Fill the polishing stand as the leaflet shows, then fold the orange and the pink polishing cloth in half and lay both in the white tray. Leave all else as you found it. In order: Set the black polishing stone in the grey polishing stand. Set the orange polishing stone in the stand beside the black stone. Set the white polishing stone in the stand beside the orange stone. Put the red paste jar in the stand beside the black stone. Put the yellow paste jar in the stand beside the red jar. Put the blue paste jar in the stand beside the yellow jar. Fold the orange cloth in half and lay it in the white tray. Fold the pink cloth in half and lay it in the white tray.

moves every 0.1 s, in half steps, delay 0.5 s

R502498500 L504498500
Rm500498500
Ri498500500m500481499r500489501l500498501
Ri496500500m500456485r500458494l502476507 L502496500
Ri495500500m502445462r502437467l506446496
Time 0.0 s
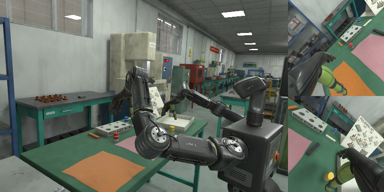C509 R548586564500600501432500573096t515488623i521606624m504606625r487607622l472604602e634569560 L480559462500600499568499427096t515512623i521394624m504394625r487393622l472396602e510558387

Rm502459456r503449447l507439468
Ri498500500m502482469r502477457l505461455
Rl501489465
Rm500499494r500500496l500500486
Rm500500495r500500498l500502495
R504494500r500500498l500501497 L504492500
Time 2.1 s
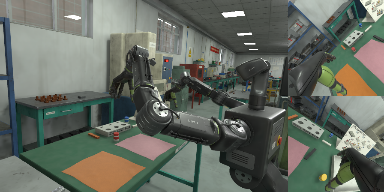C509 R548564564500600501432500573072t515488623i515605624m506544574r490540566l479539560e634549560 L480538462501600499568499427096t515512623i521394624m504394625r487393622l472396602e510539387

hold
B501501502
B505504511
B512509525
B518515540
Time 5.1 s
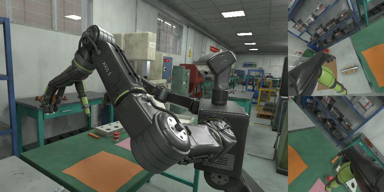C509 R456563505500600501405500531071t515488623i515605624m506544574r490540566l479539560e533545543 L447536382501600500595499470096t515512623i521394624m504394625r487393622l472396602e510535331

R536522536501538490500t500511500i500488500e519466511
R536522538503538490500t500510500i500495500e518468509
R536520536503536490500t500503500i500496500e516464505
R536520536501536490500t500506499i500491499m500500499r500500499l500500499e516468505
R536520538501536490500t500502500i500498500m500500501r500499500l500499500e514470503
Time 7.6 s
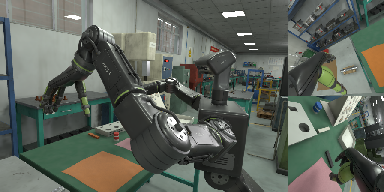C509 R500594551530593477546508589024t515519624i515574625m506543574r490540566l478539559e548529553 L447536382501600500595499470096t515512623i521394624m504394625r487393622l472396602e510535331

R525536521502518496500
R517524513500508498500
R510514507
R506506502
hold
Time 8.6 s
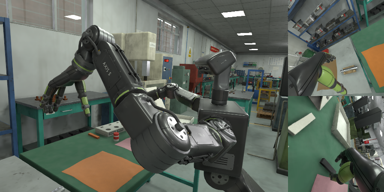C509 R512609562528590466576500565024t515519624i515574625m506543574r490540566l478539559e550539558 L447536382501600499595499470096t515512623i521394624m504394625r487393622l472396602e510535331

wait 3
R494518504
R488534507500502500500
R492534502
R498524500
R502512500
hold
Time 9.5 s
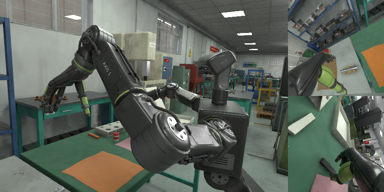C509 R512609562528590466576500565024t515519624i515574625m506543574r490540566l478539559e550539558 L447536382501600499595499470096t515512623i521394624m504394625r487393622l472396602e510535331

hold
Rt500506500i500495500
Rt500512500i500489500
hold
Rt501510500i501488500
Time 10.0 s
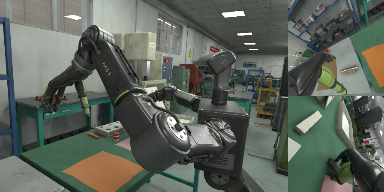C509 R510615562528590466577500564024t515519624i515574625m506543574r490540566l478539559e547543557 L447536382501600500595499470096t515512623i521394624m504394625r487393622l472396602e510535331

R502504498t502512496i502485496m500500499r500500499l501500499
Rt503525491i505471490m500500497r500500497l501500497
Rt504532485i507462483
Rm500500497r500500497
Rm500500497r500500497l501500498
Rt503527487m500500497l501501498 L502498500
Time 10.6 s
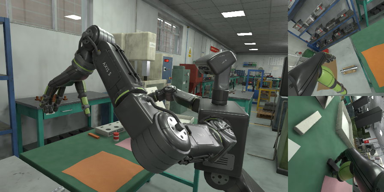C509 R510615563529590467577499564010t514531624i514569626m506543574r490540566l478539559e547543557 L447536382501600500595499470096t515512623i521394624m504394625r487393622l472396602e510535331

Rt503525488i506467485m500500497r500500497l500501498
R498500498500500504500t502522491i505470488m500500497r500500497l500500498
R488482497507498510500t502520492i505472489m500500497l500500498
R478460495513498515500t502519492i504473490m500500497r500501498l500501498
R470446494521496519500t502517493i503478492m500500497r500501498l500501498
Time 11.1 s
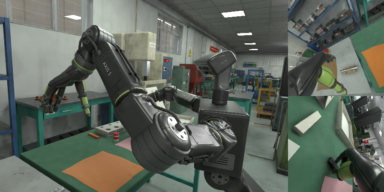C509 R511615563529590467577499564002t515537622i515566625m506543570r490540562l479539556e547543557 L447536382501600500595499470096t515512623i521394624m504394625r487393622l472396602e510535331

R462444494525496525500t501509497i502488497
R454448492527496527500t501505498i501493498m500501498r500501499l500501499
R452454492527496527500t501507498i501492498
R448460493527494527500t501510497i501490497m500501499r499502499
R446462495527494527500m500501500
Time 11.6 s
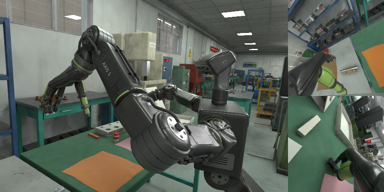C509 R507612562524593471576500565003t515535623i515564625m506543565r490540558l479540553e548540556 L446536382501600499595499470096t515512623i521394624m504394625r487393622l472396602e510535331

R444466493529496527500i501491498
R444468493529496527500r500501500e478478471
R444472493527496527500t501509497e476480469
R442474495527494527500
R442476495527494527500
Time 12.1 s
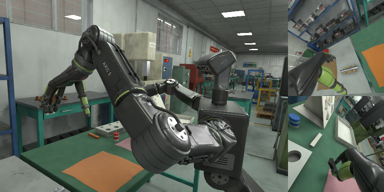C509 R494599561502600496573501568006t515533623i515564625m506544563r490541556l478542551e547531553 L447536382501600500595499470096t515512623i521394624m504394625r487393622l472396602e510535331

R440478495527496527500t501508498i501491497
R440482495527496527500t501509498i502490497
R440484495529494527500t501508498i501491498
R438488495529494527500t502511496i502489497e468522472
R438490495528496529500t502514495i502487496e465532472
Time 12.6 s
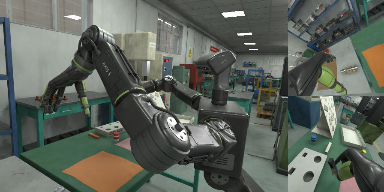C509 R476591560477595522569500572006t515534623i515564625m506545563r490543556l478542551e541526546 L447536382501600499595499470096t515512623i521394624m504394625r487393622l472396602e510535331

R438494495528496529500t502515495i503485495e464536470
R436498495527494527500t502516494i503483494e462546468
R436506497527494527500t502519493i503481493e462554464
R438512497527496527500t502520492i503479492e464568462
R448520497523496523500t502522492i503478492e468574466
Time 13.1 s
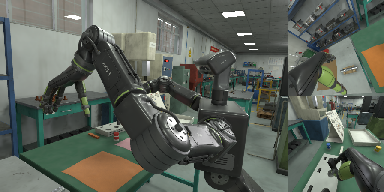C509 R456586559452576545566497575005t515534623i515564625m506545563r490543556l478542551e531530535 L447536382501600500595499470096t515512623i521394624m504394625r487393622l472396602e510535331

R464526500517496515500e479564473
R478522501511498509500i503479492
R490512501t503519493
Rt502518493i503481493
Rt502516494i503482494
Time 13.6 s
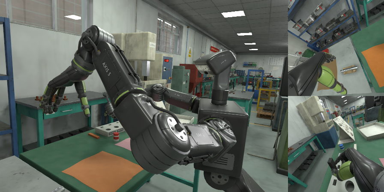C509 R439586558436551557564494577005t515534623i516563625m506545563r490543556l478542551e523541528 L447536382501600500595499470096t515512623i521394624m504394625r487393622l472396602e510535331

R504498502i503483494
R504498502500500502500t502515495i503483495
Rt502516494i503484495
R502498502
hold
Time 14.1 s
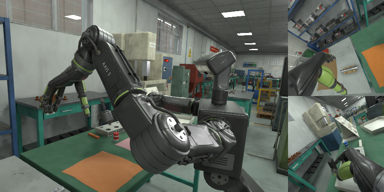C509 R433590558432541560563492577005t515535623i515564625m506545563r490543556l478542551e520551522 L447536382501600500595499470096t515512623i521394624m504394625r487393622l472396602e510535331

hold
R506488500492502492500
R506482498483504485500
R506488500481504485500
R504502498485502487500
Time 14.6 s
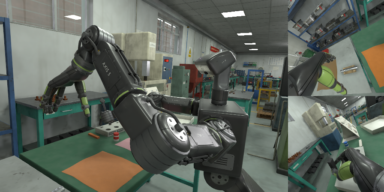C509 R433590558431541560563493577005t515535623i516564625m506545563r490543556l478542551e520551523 L447536382501600500595499470096t515512623i521394624m504394625r487393622l472396602e510535331

R502508500487502489500
R502510502490502493500
R504506502494502496500
R504502502
hold
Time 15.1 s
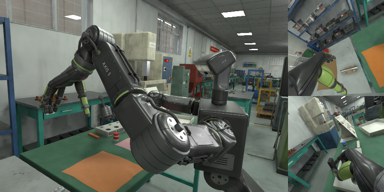C509 R434589558436552557564494576005t515535623i516564625m506545563r490543556l478542551e520549522 L447536382501600500595499470096t515512623i521394624m504394625r487393622l472396602e510535331

hold
hold
hold
hold
hold
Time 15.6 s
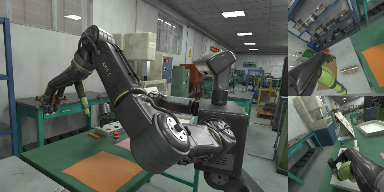C509 R434591558441560554565496576005t515535623i516564625m506545563r490543556l478542551e519550520 L447536382501600500595499470096t515512623i521394624m504394625r487393622l472396602e510535331

hold
R504498502500502498500t503516494
R504500502498504498500
R504504500
R504506502
R504506502
R504506502
R502504502
R502502502
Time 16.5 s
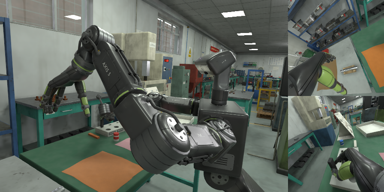C509 R434592558442561555567496574005t516535623i516564625m506545563r490543556l478542551e518551519 L447536382501600500595499470096t515512623i521394624m504394625r487393622l472396602e510535331

R504502502
hold
hold
hold
R502502500502500500500
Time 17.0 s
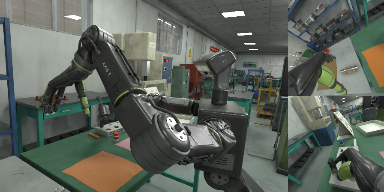C509 R434594558442561555567496574005t516535623i516564625m506545563r490543556l478542551e518552519 L447536382501600500595499470096t515512623i521394624m504394625r487393622l472396602e510535331

R502508500
R502514500502498498500
R502516500502496498500
R502514500t502514496i501486496
R502512500t501508498i500492498
Rt500503499i500497499
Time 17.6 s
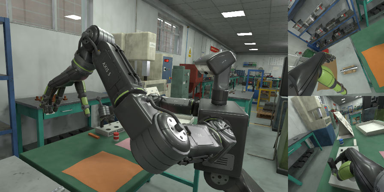C509 R434595558443560555567495574005t516535623i516564625m506545563r490543556l478542551e518553519 L447536382501600500595499470096t515512623i521394624m504394625r487393622l472396602e510535331

Rt500499500i501501500
Rt500497500i501503500
Rt500495500i501505500
Rt499490500i500507500m500499505r500499502l501498502
R504498502t499492500i499503500m500499506r500498506l500499502
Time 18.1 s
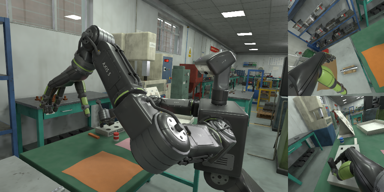C509 R434599558442560555565494575005t516534624i515564626m506545563r490543556l478542551e518556518 L447536382501600500595499470096t515512623i521394624m504394625r487393622l472396602e510535331

Rm500500506r500499504l501498506
Rm500500506r500499503l500499503
Rm500499505r500500502l501498503
Rl500499503
Rm500500502r500500502
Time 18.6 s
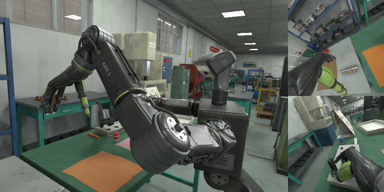C509 R434599558442560555565494576016t516526624i516571626m506544565r490542557l479541552e518556518 L447536382501600500595499470096t515512623i521394624m504394625r487393622l472396602e510535331

Rr500500502
R504494500t500499501r500500502l500500501
R512474493r500500502
R519452485
R523442483500500500500
R523446483r500499501
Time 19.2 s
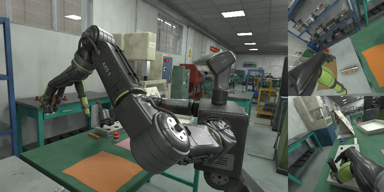C509 R434599558442560555565494575019t515523624i515571626m506543573r490541563l478539558e518556518 L447536382501600500595499470096t515512623i521394624m504394625r487393622l472396602e510535331

R516464491
hold
hold
hold
hold
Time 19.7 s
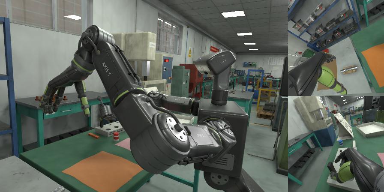C509 R437590554442560555565493576020t515522625i515571626m506544574r490541565l478539559e521546523 L447536382501600500595499470096t515512623i521394624m504394625r487393622l472396602e510535331

hold
R539496488t500497500i500503500
R577496478
R595496475500500500500
R587498478
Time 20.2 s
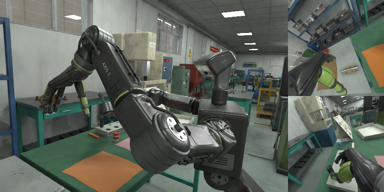C509 R438587554442560555565493576020t515522625i515571626m506544574r490540566l478539559e521545524 L446536382501600500595499470096t515512623i521394624m504394625r487393622l472396602e510535331

R555498485
R520498495
hold
hold
hold
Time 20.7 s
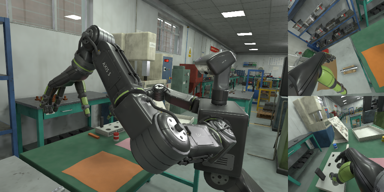C509 R453587549442560555565494576024t515520625i515574626m506544574r490540566l478539559e527539533 L447536382501600500595499470096t515512623i521394624m504394625r487393622l472396602e510535331

R504490502e498496498 L504488502e500492500
R502478502e498484498 L504478502e500480500
R502466500e498470498 L504464502e498468500
R502456500e498460498 L502454502e498458502
R502446502e500454498 L502446502e496452506
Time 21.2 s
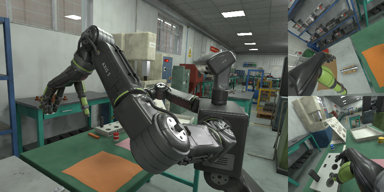C509 R457587547442561555565494576024t515520625i515574626m506544574r490540566l478539559e530538537 L446536382501600500595499470096t515512623i521394624m504394625r487393622l472396602e510535331

R502448502e500456498 L504448502e496456504
R504454502e498460498 L504454502e498458502
R504458502e498462498 L502458502e500460500
R502462502e498462498 L502460502e500462500
R502460502e498462498 L504458502e498460500
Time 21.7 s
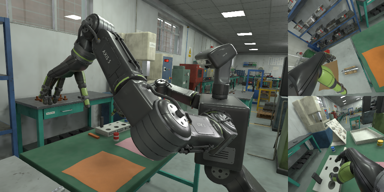C509 R457577547442561555565494576024t515520625i515574626m506544574r490540566l478539559e530529537 L446526382501600500595499470096t515512623i521394624m504394625r487393622l472396602e509526332

R502456500e498460498 L504454502e498458500
R504456500e498458498 L504456502e500456500
R504458502e498458498 L502456502e500458500
R504456502e498458498 L502454500e498458500
R502454502e498458498 L504454502e498456500
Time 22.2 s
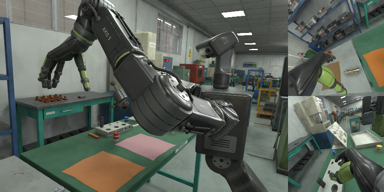C509 R457567548442561555565494576024t515520625i515574626m506544574r490540566l478539559e530520537 L446516382501600500595499470096t515512623i521394624m504394625r487393622l472396602e509517332

R502458502e496460496 L504460502e502458498
R504470502e496468496 L504470502e502466496
R504482500 L504482502e498480500
Le500492500
hold
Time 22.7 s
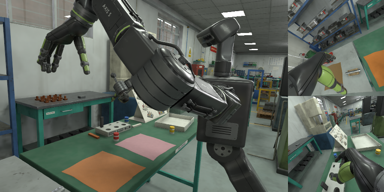C509 R457554548442561555565494576024t515520625i515574626m506544574r490540566l478539559e530506537 L446503382501600500595499470096t515512623i521394624m504394625r487393622l472396602e509503332

hold
hold
hold
B502499504
B509495515
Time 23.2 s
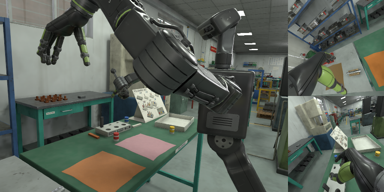C509 R457551547442561555565494576024t515520625i515574626m506544574r490540566l478539559e530501537 L446500382501600499595499470096t515512623i521394624m504394625r487393622l472396602e510498331

B518490531
B527486545
B534483556
B540481565
L500498500 B544480571
B544479572
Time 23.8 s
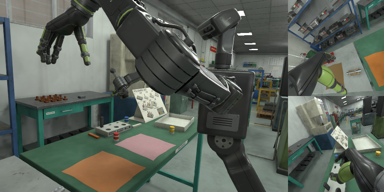C509 R455550546441560554564494577024t515520625i515574626m506544574r490540566l478539559e527501537 L447499380501600500596499472096t515512623i521394624m504394625r487393622l472396602e511498331

R504496498 B543480571
B539481566
B534484557
B528486546
B520490533
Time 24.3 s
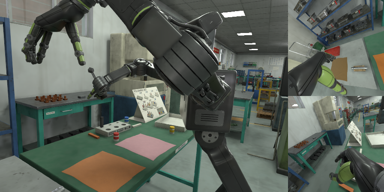C509 R414551527430561538544494590024t515520625i515574626m506544574r490540566l478539559e482502534 L446500364501600500600499496096t515512623i521394624m504394625r487393622l472396602e522498331

B510495518
hold
hold
hold
hold
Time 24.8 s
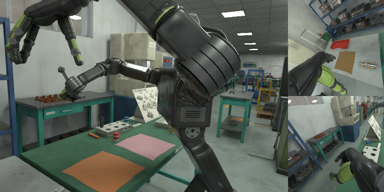C509 R384551503424561523525494597024t515520625i515574626m506544574r490540566l478539559e454501526 L449499350501600500599499516096t515512623i521394624m504394625r487393622l472396602e529498332

hold
hold
hold
hold
hold
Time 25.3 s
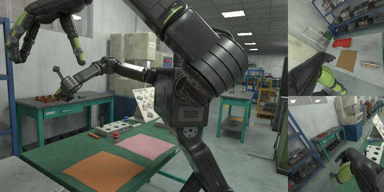C509 R382550498423560521521494597024t515520625i515574626m506544574r490540566l478539559e450501523 L451499347501600500598499519096t515512623i521394624m504394625r487393622l472396602e531498332

hold
R509510512496502492500
R517524523491506482500
R526534533487510475500 L500498504
R532540540482512471500e505496528
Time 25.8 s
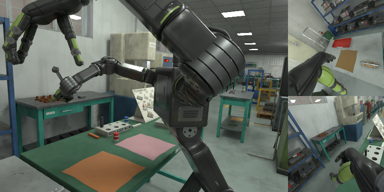C509 R381550498423561521521494597024t515520625i515574626m506544574r490540566l478539559e450501523 L450499348501600500598499519096t515512623i521394624m504394625r487393622l472396602e531498333

R536542542482512467500e508496532
R534540542482510467500e506508536
R534542544482512467500
R532542544482512467500
R534542544482512467500
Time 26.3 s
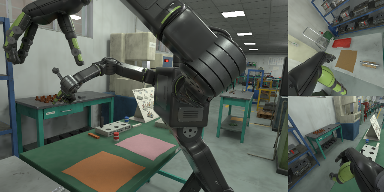C509 R385557503434572520526497597024t515520625i515574626m506544574r490540566l478539559e450502529 L450500348501600500598499519096t515512623i521394624m504394625r487393622l472396602e530498333

R534542544482512469500
R534542544482512469500
R532544544482512467500
R532544542482510467500
R532544542482510467500
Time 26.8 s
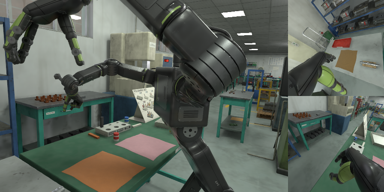C509 R395569514461591512537503593024t515520625i515574626m506544574r490540566l478539559e452506540 L450500348501600500598499519096t515512623i521394624m504394625r487393622l472396602e530498333

R532546544482512467500
R532548542482512469500
R532550540482512469500
R530552541482512467500
R528554539482512467500
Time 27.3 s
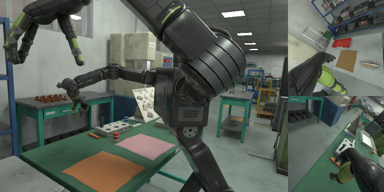C509 R404581524487599501547505588024t515520625i515574626m506544574r490540566l478539559e454511546 L450499348501600500598499519096t515512623i521394624m504394625r487393622l472396602e530498333

R528556533482510469500
R525554525487508477500
R521548519491506484500
R515532513496504492500
R508516506
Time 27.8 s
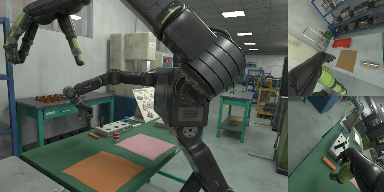C509 R413595534517597484558503581024t515520625i515574626m506544574r490540566l478539559e455521550 L450499348501600500598499519096t515512623i521394624m504394625r487393622l472396602e530498333

R504504502
hold
hold
hold
R504518496500498500500
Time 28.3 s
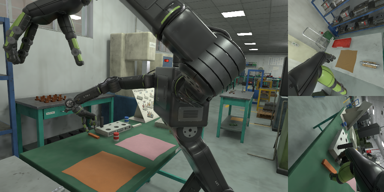C509 R420608540534590472564500577024t515520625i515574626m506544574r490540566l478539559e455532547 L450499348501600500598499519096t515512623i521394624m504394625r487393622l472396602e530498333

R508538494
R508538496
R504526500
R502514500
Rt501508500i500493500
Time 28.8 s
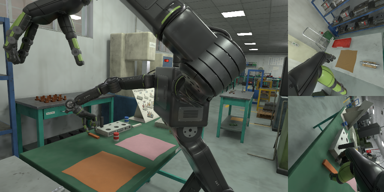C509 R420609540534590472564500577024t515520625i515574626m506544574r490540566l478539559e455532547 L450499348501600500598499519096t515512623i521394624m504394625r487393622l472396602e530498333

Rt501513500i501487500
hold
Rt502511498i502488498
Rt504523492i505473491m500500498r500500498l501501498
Rt505533486i507461484m500500497r500500497l501501497
